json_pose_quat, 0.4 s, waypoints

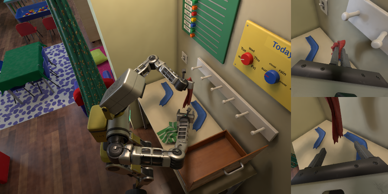R 482 163 178, 24 85 -47, 96 -28 -1, 90. L 514 297 347, 39 68 -62, 86 -50 0, 8. Base. Camera 288 -614 1284, -7 66 -75, 99 -4 -12
{"right": {"position": [0.482, 0.163, 0.178], "rotation": [0.311, -0.688, -0.513, -0.409], "gripper": 0.090}, "left": {"position": [0.514, 0.297, 0.347], "rotation": [0.220, -0.780, -0.447, -0.379], "gripper": 0.008}, "base": [0.000, 0.000, 0.000]}

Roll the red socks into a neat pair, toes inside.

{"right": {"position": [0.473, 0.197, 0.177], "rotation": [0.264, -0.737, -0.454, -0.425]}}
